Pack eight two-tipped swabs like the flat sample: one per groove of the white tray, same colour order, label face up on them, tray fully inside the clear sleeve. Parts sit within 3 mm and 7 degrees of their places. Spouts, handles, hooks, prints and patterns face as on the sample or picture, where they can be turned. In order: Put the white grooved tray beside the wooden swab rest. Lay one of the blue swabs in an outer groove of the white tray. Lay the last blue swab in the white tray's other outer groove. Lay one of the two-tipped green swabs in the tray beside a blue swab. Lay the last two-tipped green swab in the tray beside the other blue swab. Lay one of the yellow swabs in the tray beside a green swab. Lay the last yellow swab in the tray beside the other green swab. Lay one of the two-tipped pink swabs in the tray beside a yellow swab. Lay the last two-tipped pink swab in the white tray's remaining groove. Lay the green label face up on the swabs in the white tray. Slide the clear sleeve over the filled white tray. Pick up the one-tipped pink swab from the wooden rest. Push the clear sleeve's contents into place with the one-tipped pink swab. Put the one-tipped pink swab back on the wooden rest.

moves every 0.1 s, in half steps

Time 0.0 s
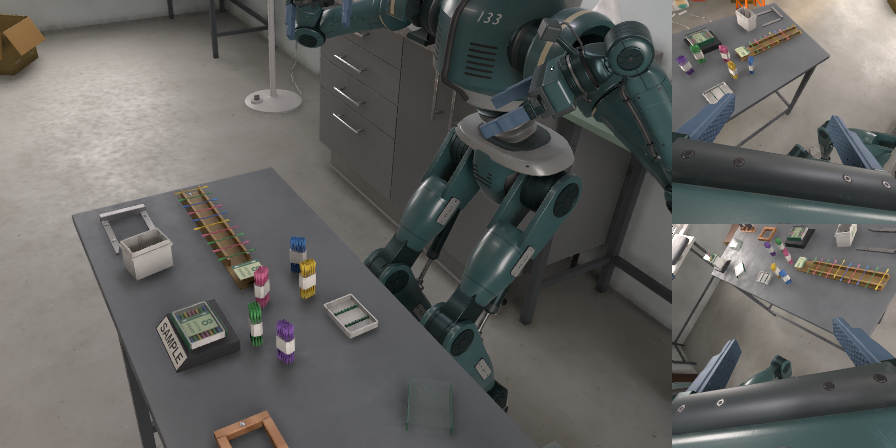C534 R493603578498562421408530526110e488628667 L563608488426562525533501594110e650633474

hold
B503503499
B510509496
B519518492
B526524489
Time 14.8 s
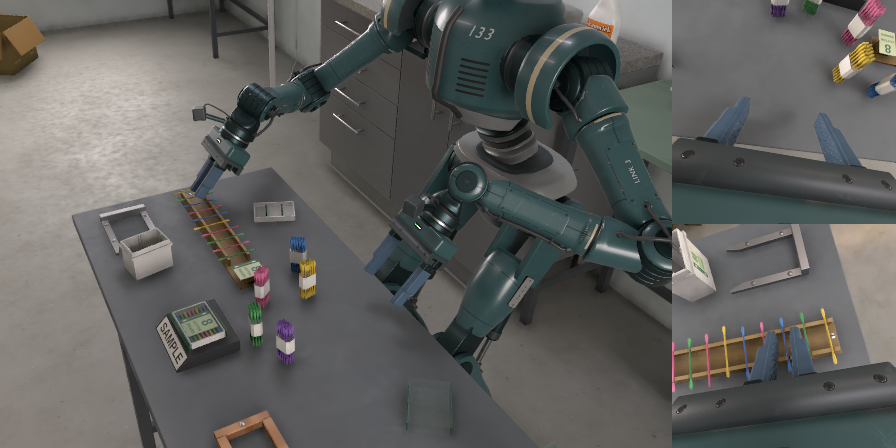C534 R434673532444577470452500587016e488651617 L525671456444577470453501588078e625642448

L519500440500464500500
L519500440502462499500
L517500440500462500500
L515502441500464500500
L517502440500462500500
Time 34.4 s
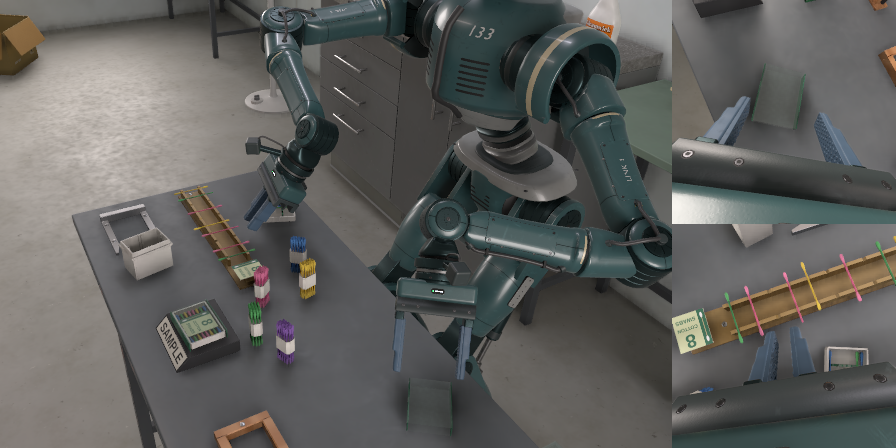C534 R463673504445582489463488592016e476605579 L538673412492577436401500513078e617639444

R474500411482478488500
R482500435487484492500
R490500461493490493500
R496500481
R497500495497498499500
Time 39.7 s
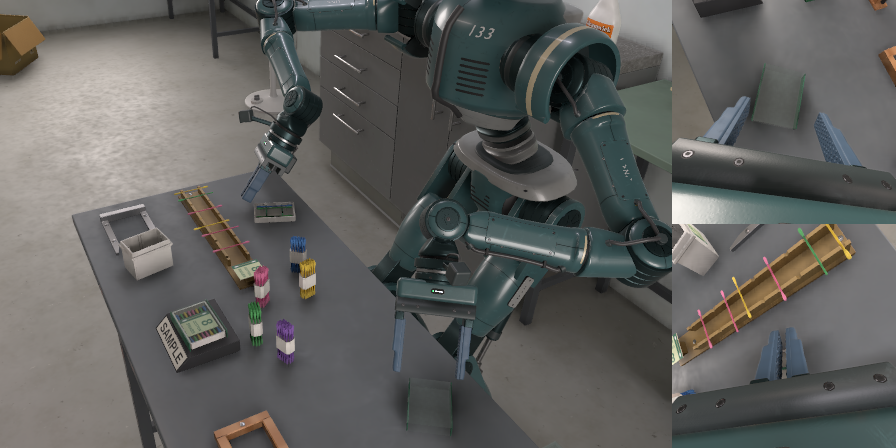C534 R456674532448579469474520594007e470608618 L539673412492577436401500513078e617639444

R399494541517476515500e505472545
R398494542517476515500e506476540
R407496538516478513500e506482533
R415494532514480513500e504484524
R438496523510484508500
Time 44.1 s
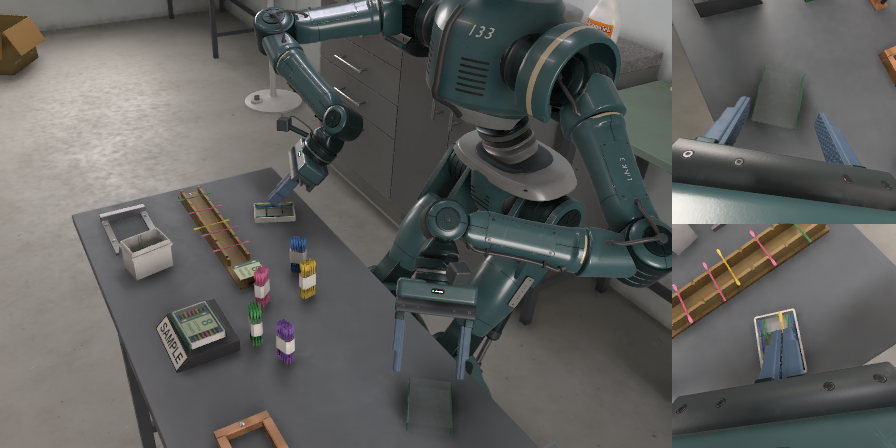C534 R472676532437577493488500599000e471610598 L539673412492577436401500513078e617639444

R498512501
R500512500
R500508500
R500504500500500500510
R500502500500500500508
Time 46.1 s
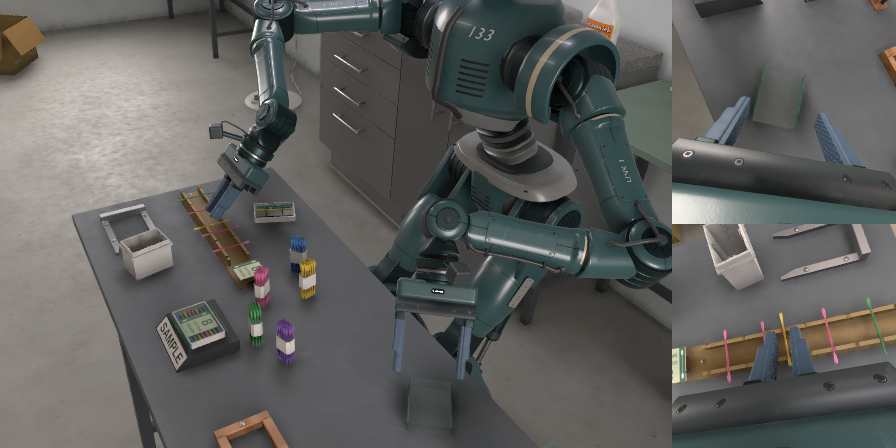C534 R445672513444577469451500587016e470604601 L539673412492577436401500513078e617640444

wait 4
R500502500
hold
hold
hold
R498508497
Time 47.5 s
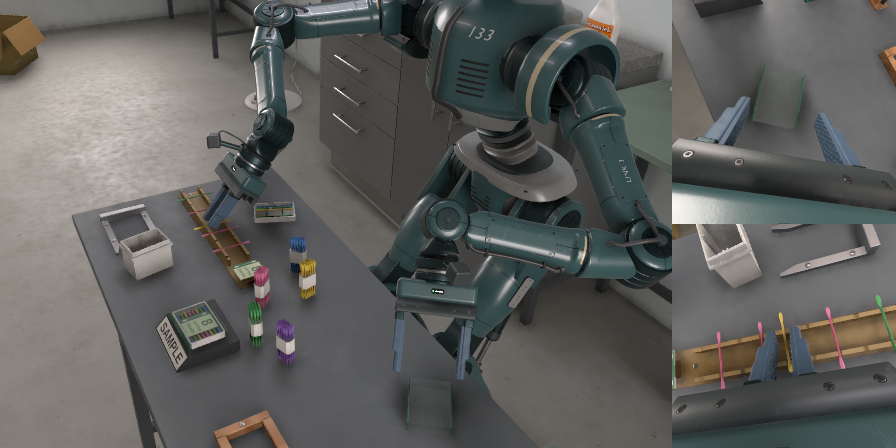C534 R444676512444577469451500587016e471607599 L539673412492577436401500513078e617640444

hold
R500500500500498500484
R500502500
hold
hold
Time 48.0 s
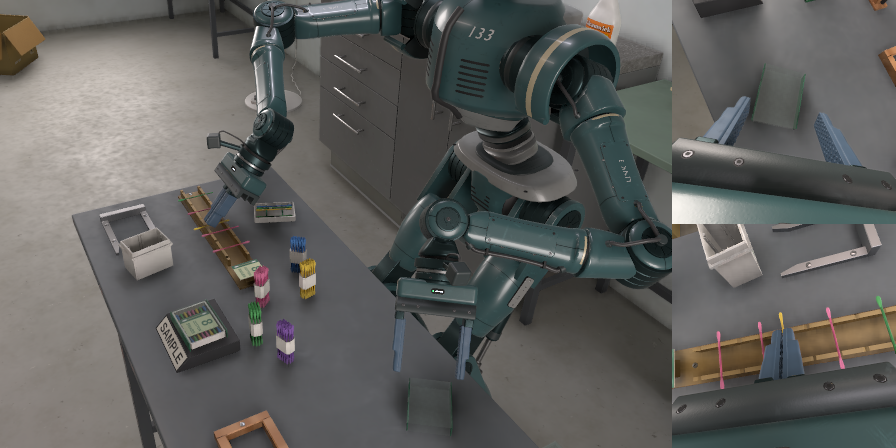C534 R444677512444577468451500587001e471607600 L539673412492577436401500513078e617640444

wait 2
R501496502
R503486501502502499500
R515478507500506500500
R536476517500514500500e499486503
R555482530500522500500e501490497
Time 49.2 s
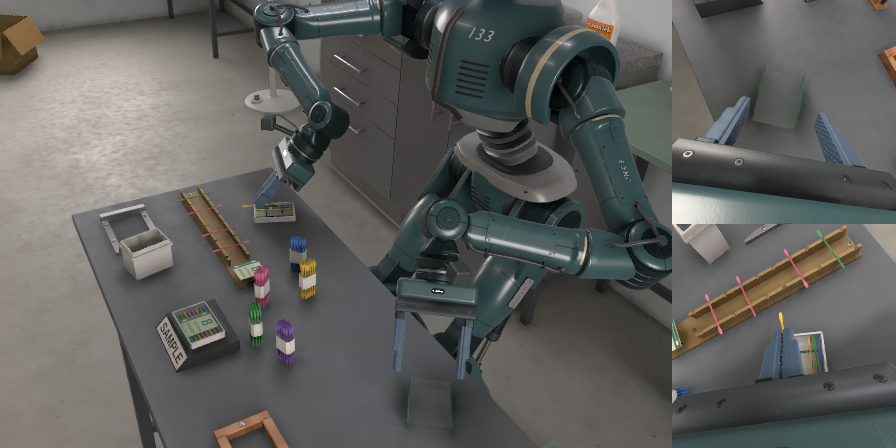C534 R467672524437577488480500598000e471607596 L539673412492577436401500513078e617640444

R538516520500516500500
R521520510
R507518503500504500500
hold
hold
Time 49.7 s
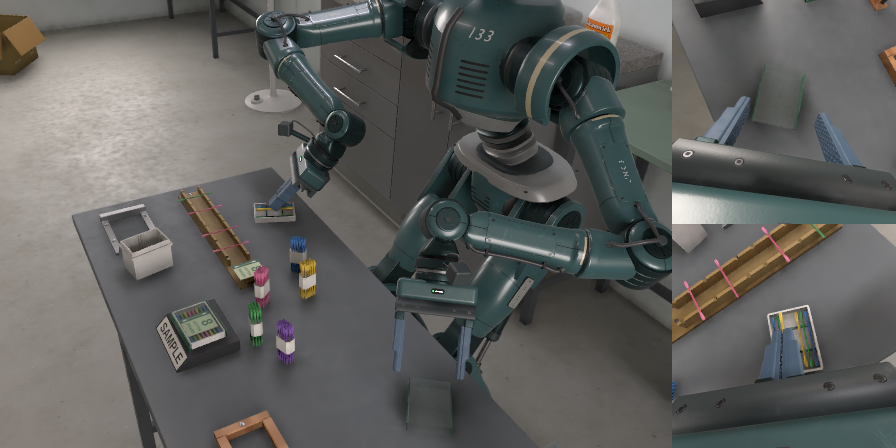C534 R473676527436577493488500599000e472611593 L538673412492577436401500513078e617640444

hold
hold
hold
R500498500
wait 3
R497504499
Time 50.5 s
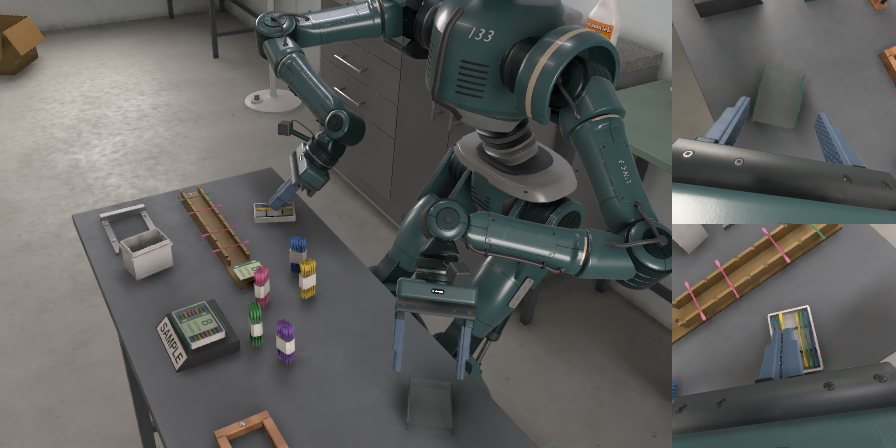C534 R473676527436577492488500599000e472611593 L539673412492577436401500513078e617640444

R497510499
R498512501
R500512500
R500510500
R500504500500498500510
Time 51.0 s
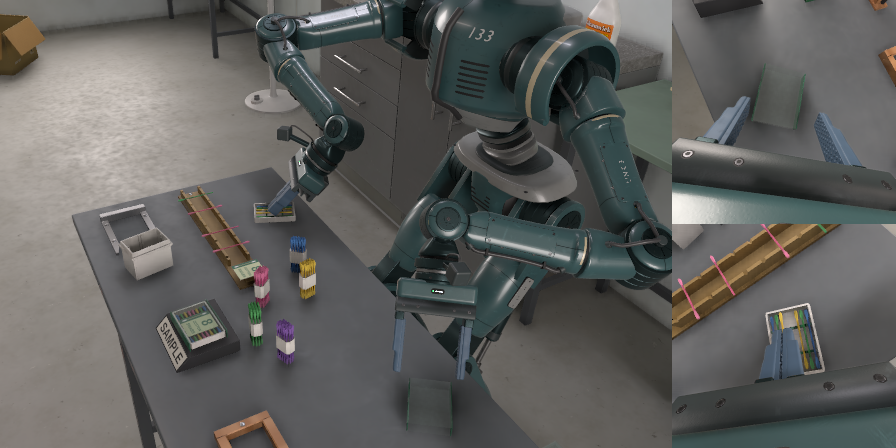C534 R472678527436577492488500599000e472612593 L538673412492577436401500513078e617640444

R500500500500498500508
R500500500
hold
R499498498
R494488499
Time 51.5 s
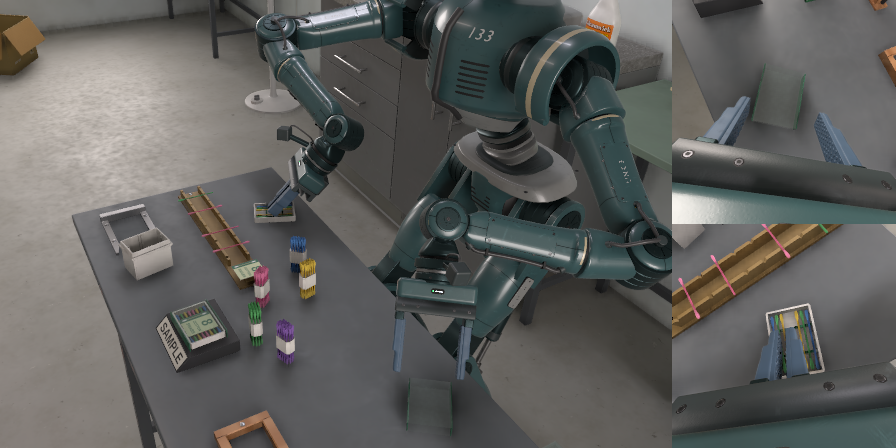C534 R472678527436577492487500599007e472612593 L539673412492577436401500513078e617640444

R484480499500496500500
R454480498502486499500
R424484496502476499500e490466548
R404488496500470500500e491468557
R396492494498468501509e494476558
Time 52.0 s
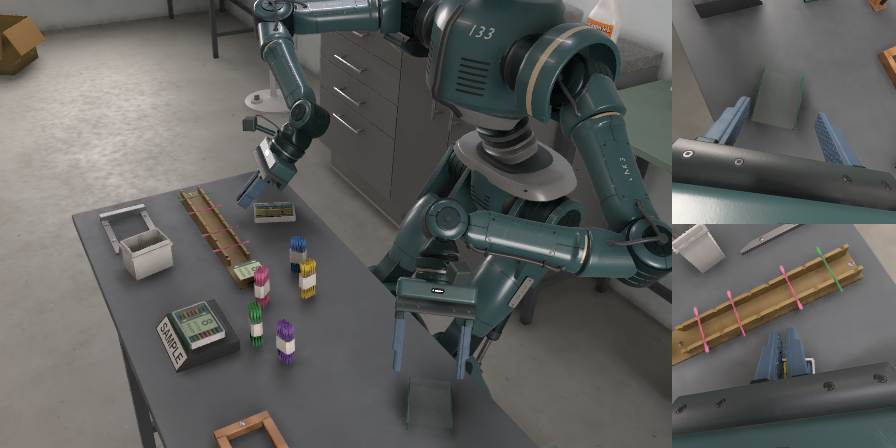C534 R455674526439577481469499595007e470605603 L538673412492577436401500513078e617639444

R402496492499470498500e497484551
R411492494500472500500e499486540
R433494495500478500500e499492527
R461496496500486500500e500492510
R482498498e500496507
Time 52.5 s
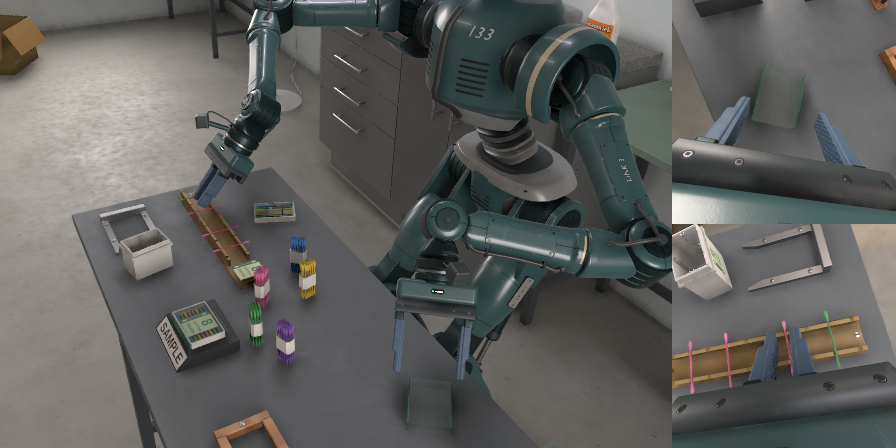C534 R436672524444577469451499587016e470602611 L539673412492577436401500513078e617639444

hold
hold
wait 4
R502502499
hold
hold
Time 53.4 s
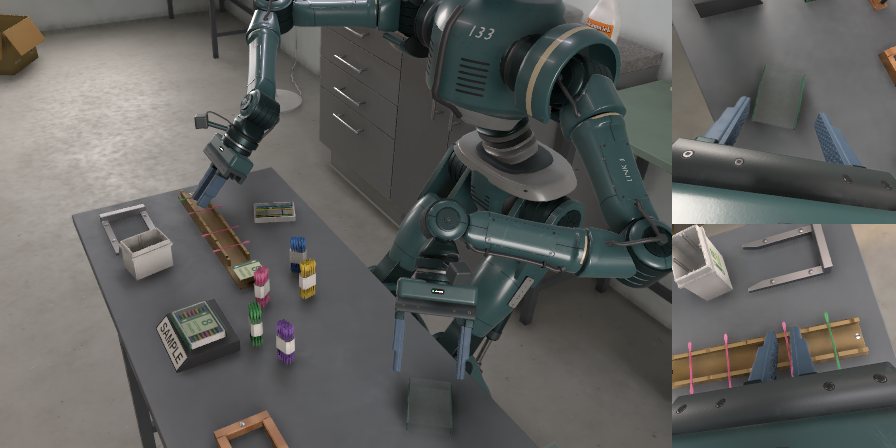C534 R437673524444577469451499587016e470603611 L539673412492577436401500513078e617639444

hold
R506506505
R510514508497500499500
R509518506
R504518502
R503512501
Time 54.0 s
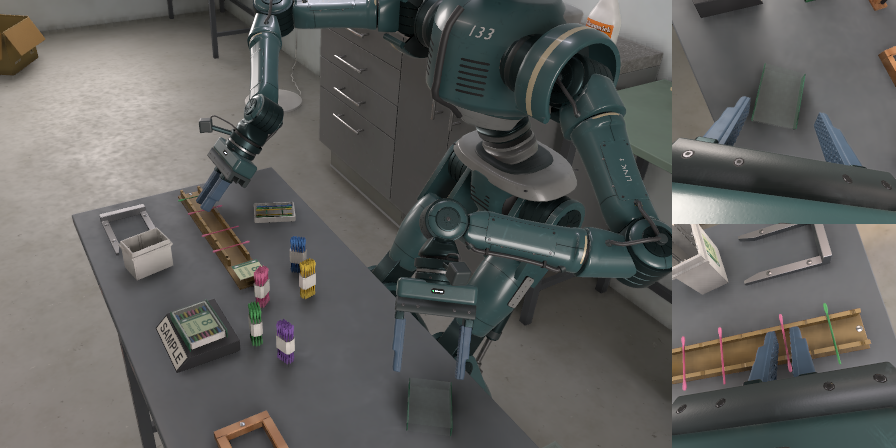C534 R438676526444577469451500587016e470605612 L539673412492577436401500513078e617639444

hold
hold
R500500500500500500484
hold
hold
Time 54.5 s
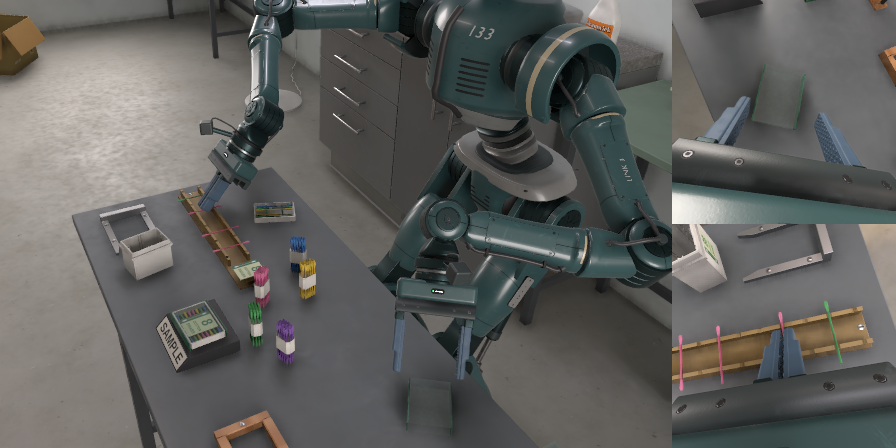C534 R438676526444577469451500587002e470605612 L539673412492577436401500513078e617639444

hold
R500502500
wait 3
R500500500
R500492500
R506482501500502500500
R529476504500510500500
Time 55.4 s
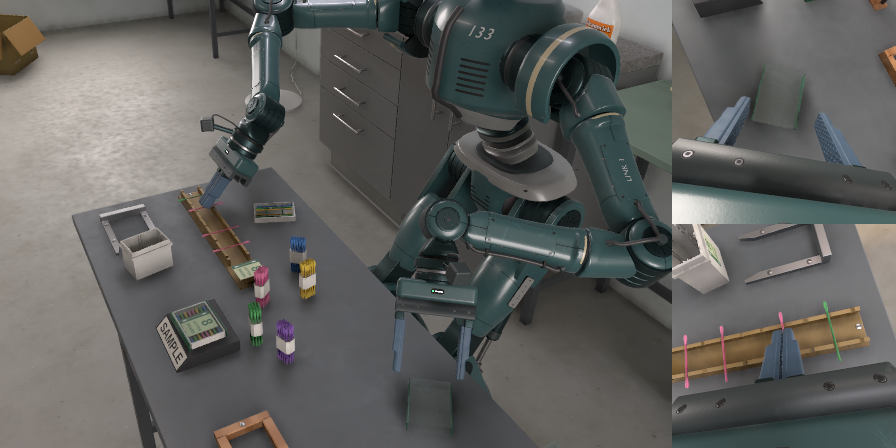C534 R440674526444577469453500588000e470604612 L538673412492577436401500513078e617639444

R555478508500518500500e499488488
R576486511500524500500
R587496510500530500500
R593502511502532499500
R588502512503530501500
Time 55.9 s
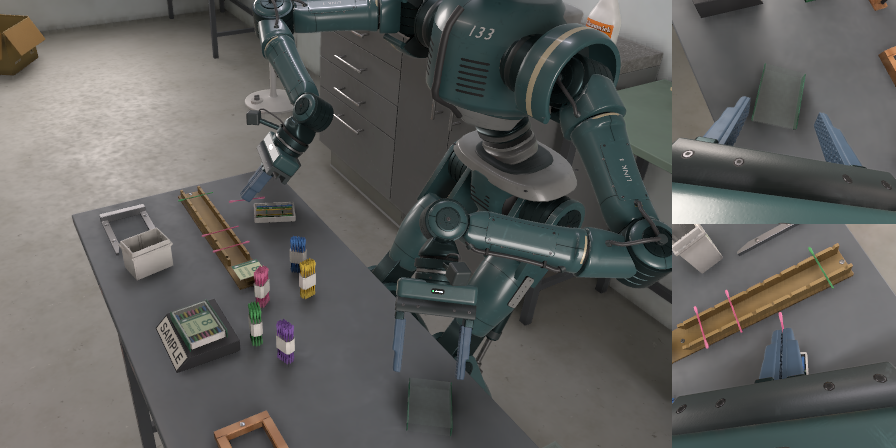C534 R462672529438577484476500597000e470605605 L539673412492577436401500513078e617639444

R576506511501524502500e506516449
R557512509500518500500e508514458
R533520506500512500500
R514522503
R503514501
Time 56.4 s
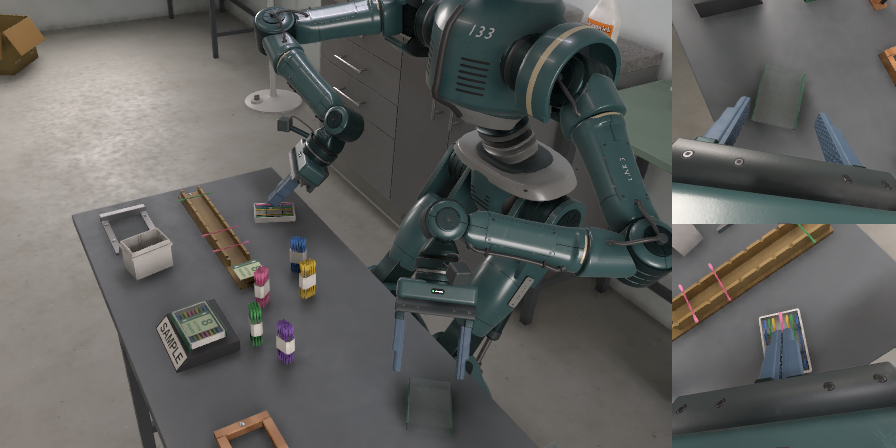C534 R472675530436577492488500599000e471610596 L538673412492577436401500513078e617639444

R500504500
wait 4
R497498499
hold
hold
hold
R502504499502502499500
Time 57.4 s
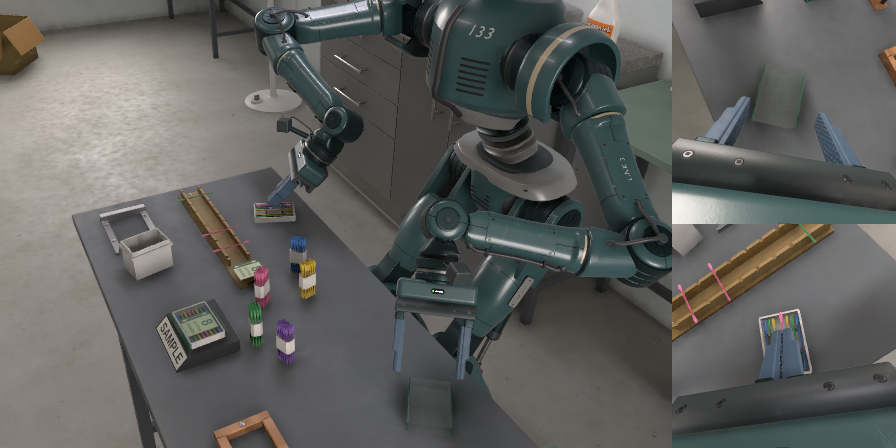C534 R472676530436577492488500599000e471610596 L539673412492577436401500513078e617639444

R502510499
R502512499
R501512502
R500510500
R500506500499500498510
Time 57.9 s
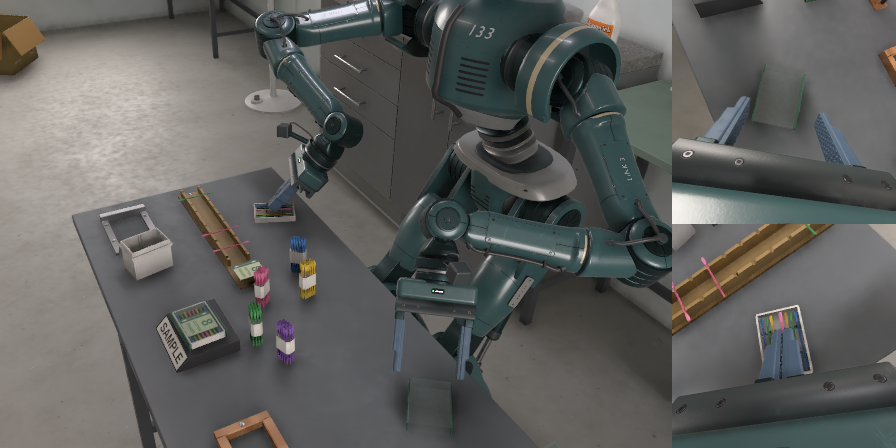C534 R472678530437577493489500599000e472611596 L539673412492577436401500513078e617639444

R502502499499500498508
hold
hold
hold
hold
hold
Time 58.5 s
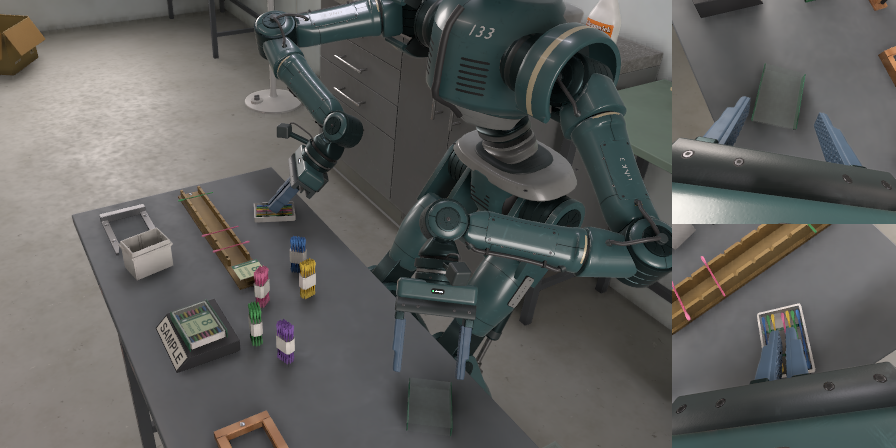C534 R472678530437577493489500599007e472612596 L539673412492577436401500513078e617639444

hold
R500498500
R499490498
R494482492500496500500
R484480470500490500500
R472484446501484502500
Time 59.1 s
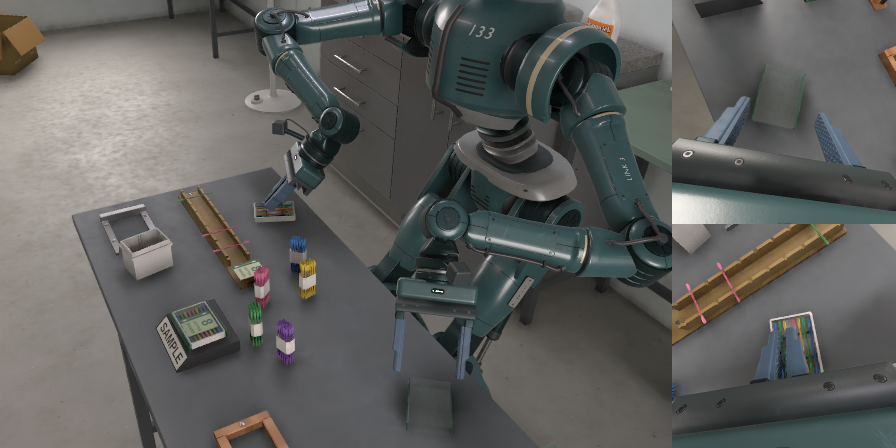C534 R470675525437577490484500599007e472610595 L539673412492577436401500513078e617639444

R463488429501478502500
R457492418500474500509
R457494413498472501500e508488465
R457494413498474501500
R460494421498476501500
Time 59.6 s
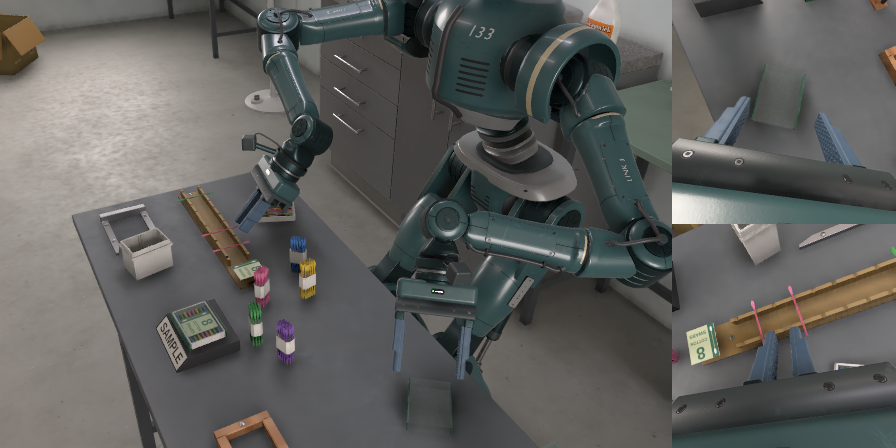C534 R459673503441577476461499592016e473607587 L539673412492577436401500513078e617639444

R466496434498478501500
R476498451498484501500
R485498471500490500500
R494498487
hold
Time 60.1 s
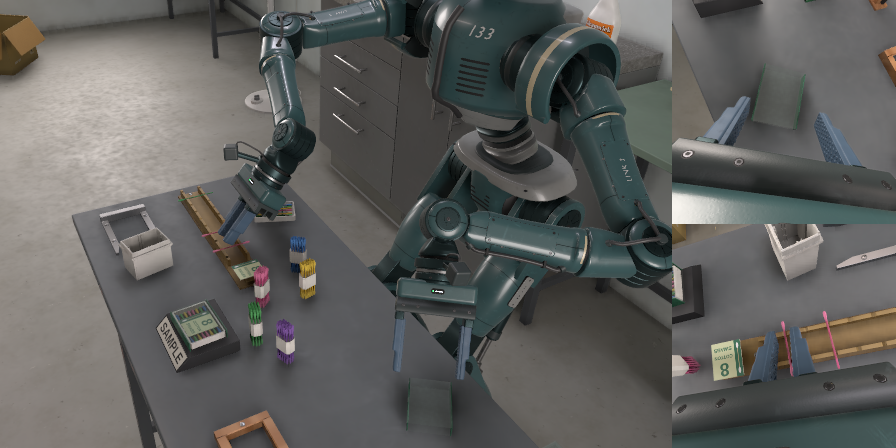C534 R454672494443577469452499588016e475607582 L538673412492577436401500513078e617639444

hold
R500500500
hold
R503504501
R508512504499498498500
R508518504
R505520504
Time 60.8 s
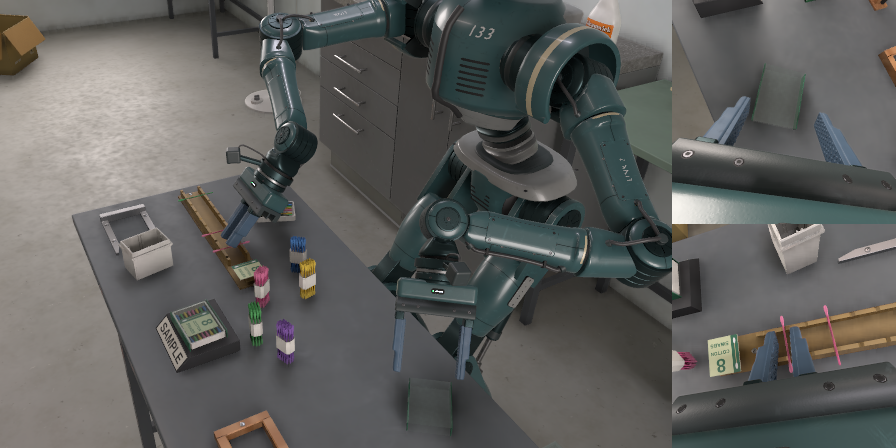C534 R455675495444577469451500587016e475609582 L539673412492577436401500513078e617639444

R503516501498500501500
hold
R500502500
hold
R500500500500500500484
hold
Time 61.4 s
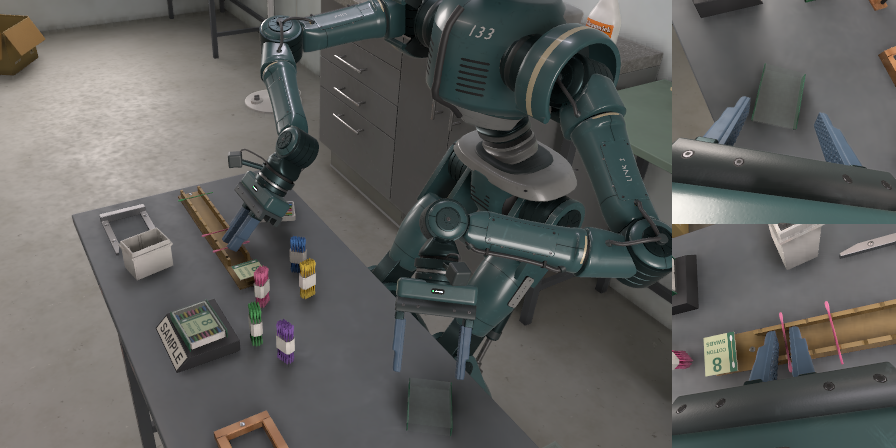C534 R455677495444576468451501587011e475610582 L539673412492577436401500513078e617639444

hold
hold
R500502500
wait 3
R502496503
R504486509500504500500
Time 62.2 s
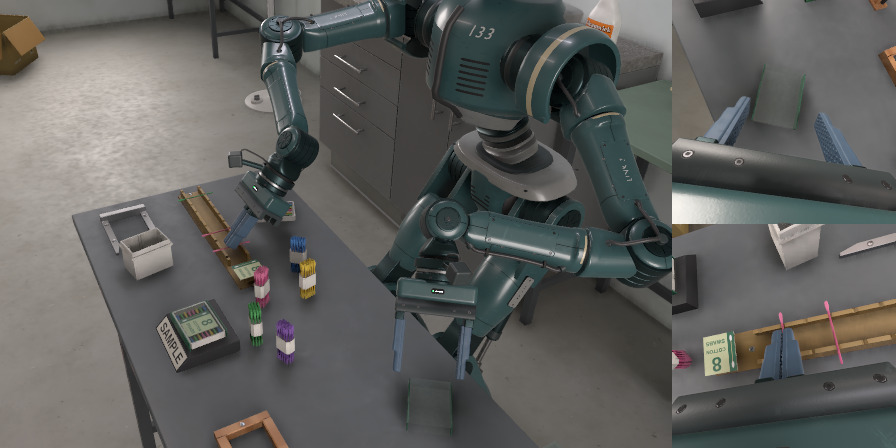C534 R456676495444576468451500587000e475610583 L539673412492577436401500513078e617639444

R513480530500510500500e494482512
R531486562502520499500
R543494587502528499500
R550500597500532500500
R550502597501534502500
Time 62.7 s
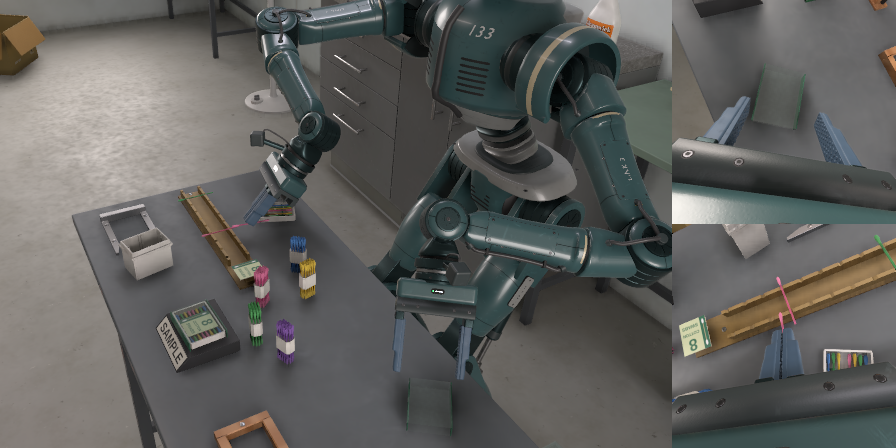C534 R463673510440577478466501594000e473608590 L539673412492577436401500513078e617639444

R546504590501532502500e494504523
R536508573500524500500e496506519
R523512547500516500500
R510512522502508499500
R505508507
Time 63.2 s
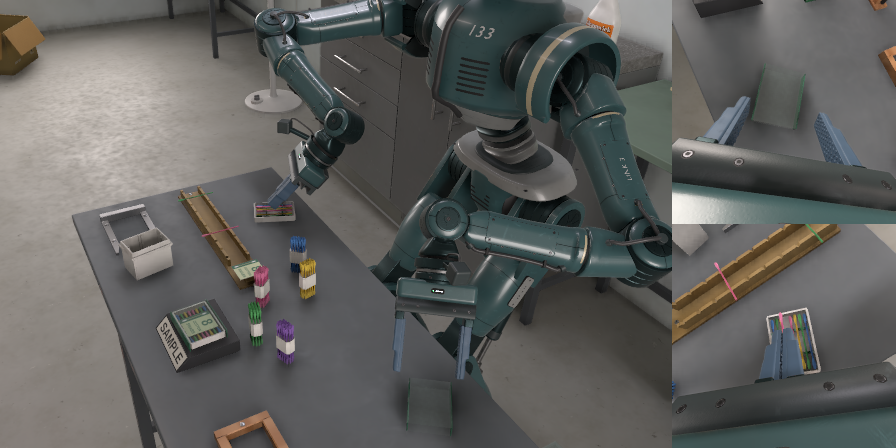C534 R472676528436576491487501599000e472610595 L539673412492577436401500513078e617639444

R501502502
hold
hold
R498504501
R499508503501502502500
R499510503
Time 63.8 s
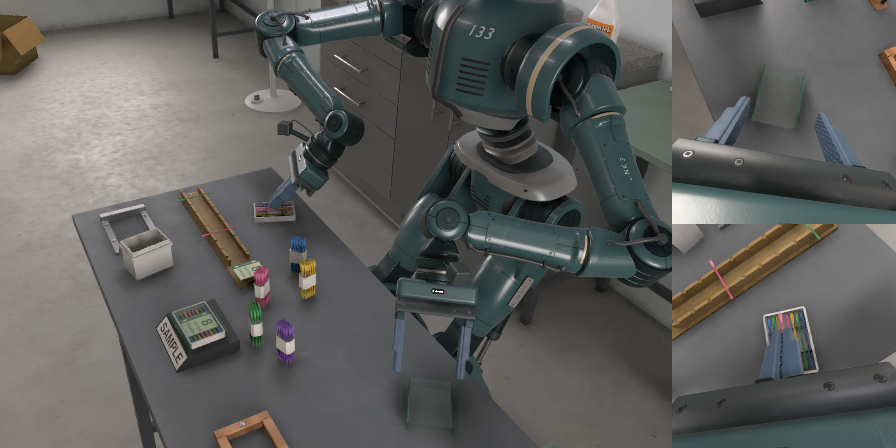C534 R472677529436576492488500599000e472611595 L539673412492577436401500513078e617639444

R500510500
R500508500
R500504500500500500510
R500502500500500500508
hold
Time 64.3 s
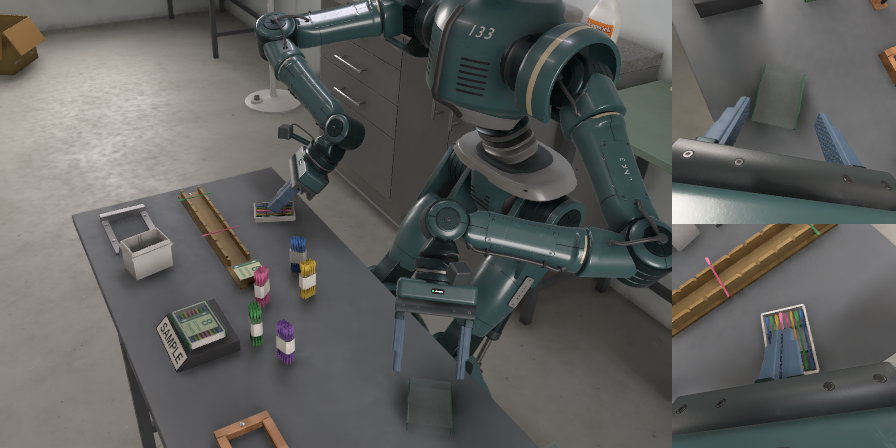C534 R472678529435576493489500599000e472612594 L539673412492577436401500513078e617639444

hold
hold
hold
R500498500
R499490498500496500500
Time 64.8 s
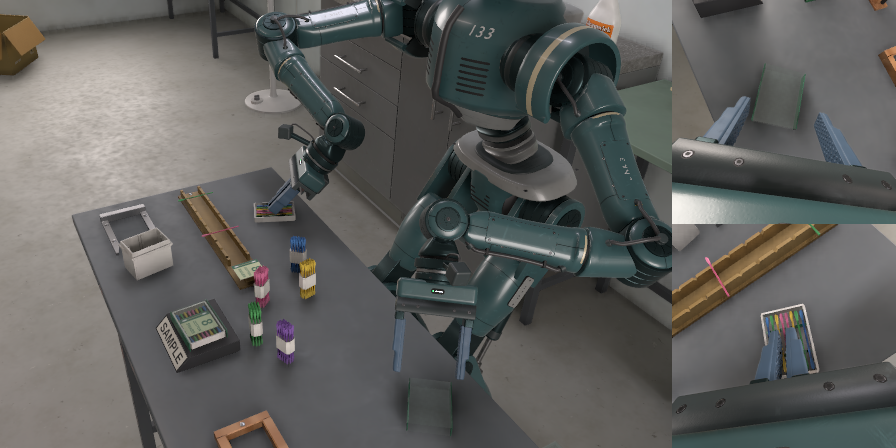C534 R472678529435576493488500599007e472612594 L539673412492577436401500513078e617639444

R498482494500492500500
R496482483500484500500
R495486472500474500500
R493490466498466501500
R493496466498464501540
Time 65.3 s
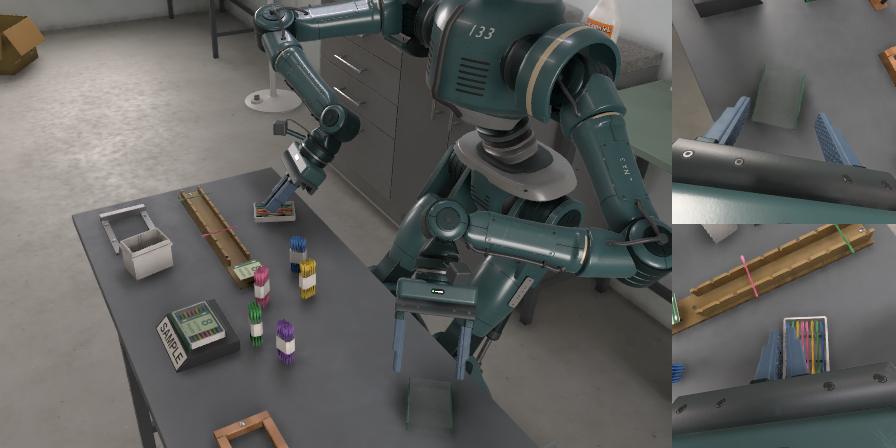C534 R471674523438576478467500594007e471608596 L539673412492577436401500513078e617639444

R493498466497464499540
R492498464497464499540e496480515
R492498464498462501540e498484511
R495498465498462501532e497488514
R496498466498464501500
